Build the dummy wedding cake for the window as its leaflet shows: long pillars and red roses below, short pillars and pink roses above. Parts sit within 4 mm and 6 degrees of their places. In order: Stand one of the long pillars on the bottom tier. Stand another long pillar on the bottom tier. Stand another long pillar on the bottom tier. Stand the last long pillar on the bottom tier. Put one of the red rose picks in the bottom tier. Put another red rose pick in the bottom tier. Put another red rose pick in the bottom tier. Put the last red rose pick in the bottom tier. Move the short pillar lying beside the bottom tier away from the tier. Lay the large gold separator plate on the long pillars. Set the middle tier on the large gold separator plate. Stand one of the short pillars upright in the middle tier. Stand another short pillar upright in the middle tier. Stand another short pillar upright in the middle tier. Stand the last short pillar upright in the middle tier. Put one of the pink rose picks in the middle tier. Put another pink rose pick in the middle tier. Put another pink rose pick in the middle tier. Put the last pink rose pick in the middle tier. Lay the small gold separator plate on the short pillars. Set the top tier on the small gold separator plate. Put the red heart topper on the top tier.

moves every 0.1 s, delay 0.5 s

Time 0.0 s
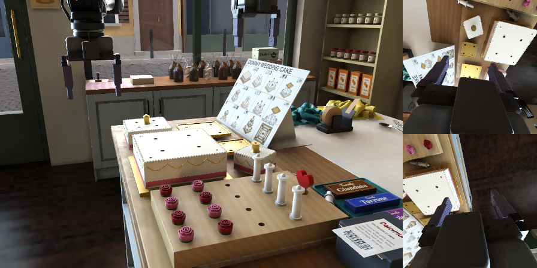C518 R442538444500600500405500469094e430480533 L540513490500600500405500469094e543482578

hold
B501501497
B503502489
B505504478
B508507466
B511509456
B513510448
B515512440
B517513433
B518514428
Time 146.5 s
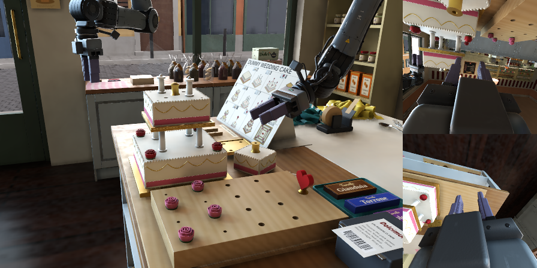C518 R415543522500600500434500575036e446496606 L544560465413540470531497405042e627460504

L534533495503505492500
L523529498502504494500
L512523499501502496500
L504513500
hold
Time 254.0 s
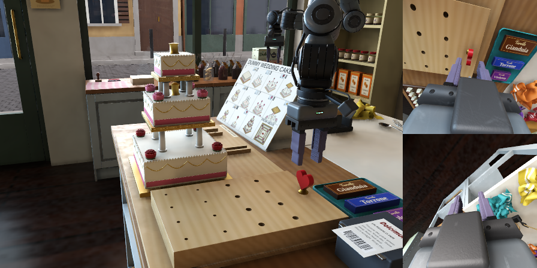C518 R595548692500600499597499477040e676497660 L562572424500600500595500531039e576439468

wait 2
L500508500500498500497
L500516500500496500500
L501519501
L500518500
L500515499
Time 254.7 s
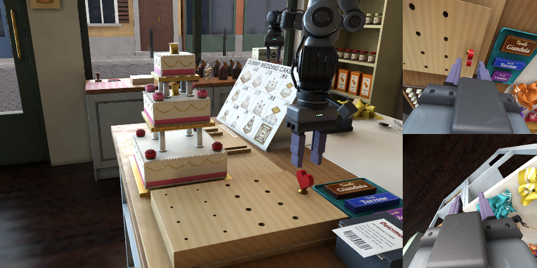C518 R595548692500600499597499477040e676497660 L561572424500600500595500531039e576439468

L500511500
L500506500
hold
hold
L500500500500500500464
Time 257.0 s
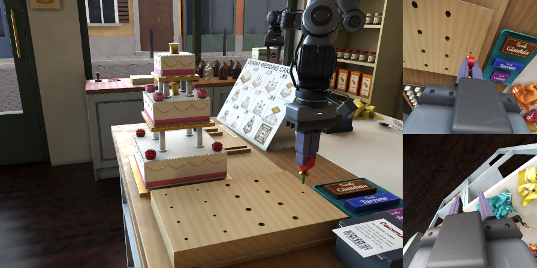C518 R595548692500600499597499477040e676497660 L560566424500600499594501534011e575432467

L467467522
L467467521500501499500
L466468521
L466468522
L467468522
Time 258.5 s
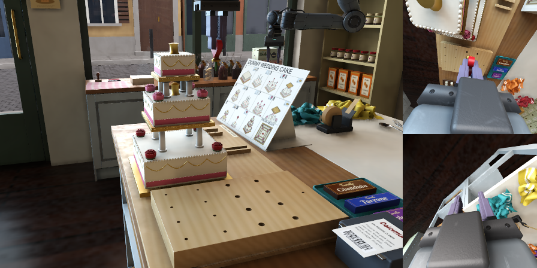C518 R595548692500600499597499477040e676497660 L508509459500600499595500532011e572401469

L470478520
L475489517501501501500
L483502512
L492505505
hold
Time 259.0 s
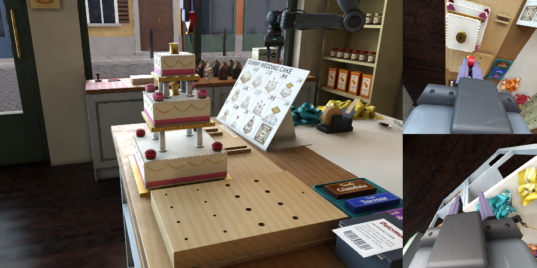C518 R595548692500600499597499477040e676497660 L493495469501600499595500533011e562400474

hold
L500500500
hold
hold
hold
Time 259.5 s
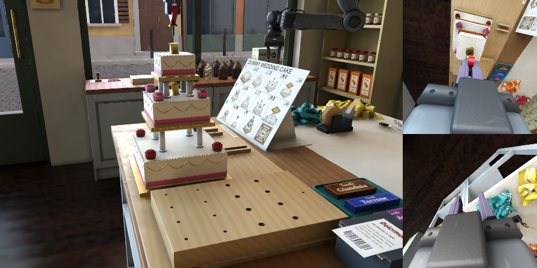C518 R595548692500600499597499477040e676497660 L485493474500600500595500532011e555397479

L501506500
L501511500499500499500
L501512500
L500509500
L501510499
L501511499
L500513500
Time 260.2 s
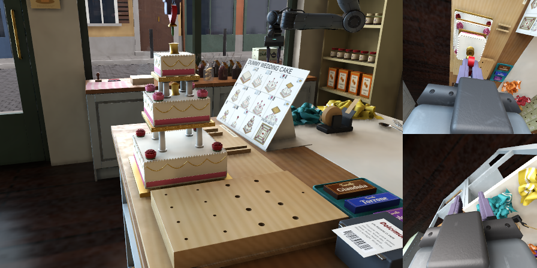C518 R595548692500600499597499477040e676497660 L486495474500600500595500532011e554397479

L500512500
L501507500
hold
hold
L500501500500500500514
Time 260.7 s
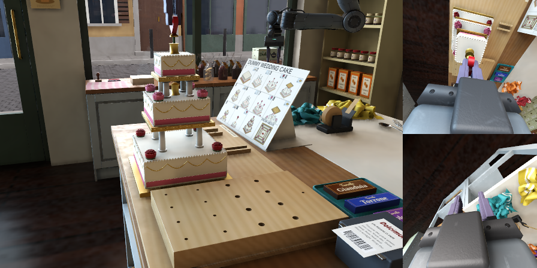C518 R595548692500600499597499477040e676497660 L486501474501600499595500532011e553400480

hold
hold
hold
hold
hold
hold
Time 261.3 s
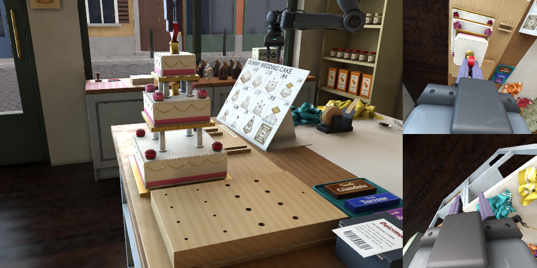C518 R595548692500600499597499477040e676497660 L486503474500600499595500532011e553400480

hold
L500486500
L502472501
L510470506e519498488
L521476512
L526481517
L525485517e525502487
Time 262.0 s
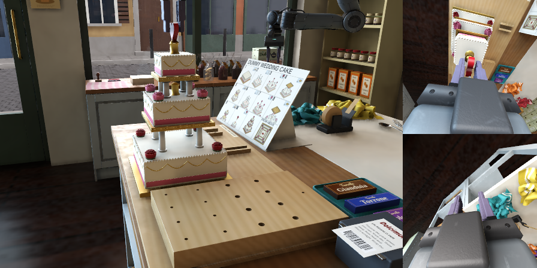C518 R595548692500600499597499477040e676497660 L486503474501600499595500532025e553400479

L525488517e522488493
L527488517e521475498
L533489521e524463503
L538492524e526463505
L532501519e520479502
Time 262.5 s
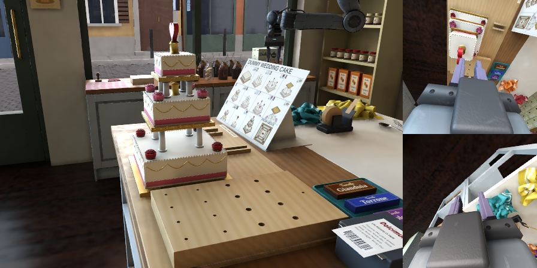C518 R595548692500600499597499477040e676497660 L495489480500600499595500532025e566401471

L520508512
L509507506
hold
hold
hold
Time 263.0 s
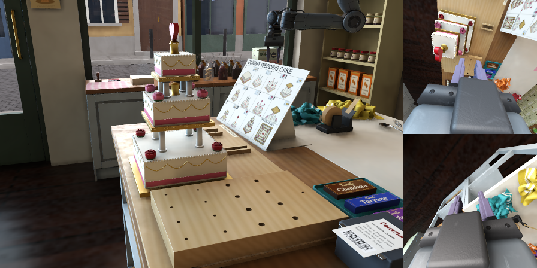C518 R595548692500600499597499477040e676497660 L512484490500600499595500532025e579386472

hold
hold
hold
hold
hold
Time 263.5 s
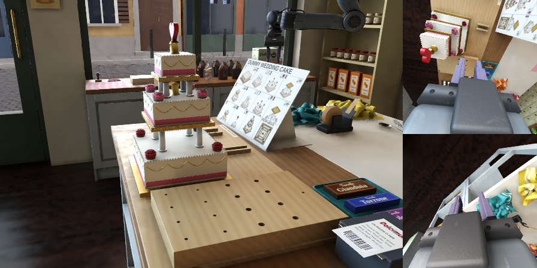C518 R595548692500600499597499477040e676497660 L516486492500600499595500532025e580386472

hold
hold
hold
hold
hold
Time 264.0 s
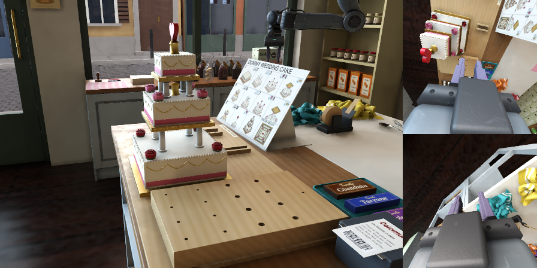C518 R595548692500600499597499477040e676497660 L516486492500600499595500532025e579386472

done
